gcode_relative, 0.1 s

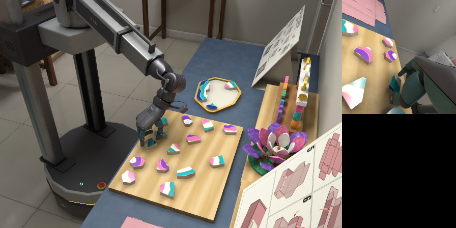R 593 -243 845, 0 0 -100, -40 -91 0, 28, tips 15 15 122, 15 80 123, 6 36 87, -9 31 78, -18 32 70. Base. Camera 1160 -957 1682, -44 65 -62, 83 56 0

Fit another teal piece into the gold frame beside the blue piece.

G91 G1 X0.0 Y-0.2 Z-2.1
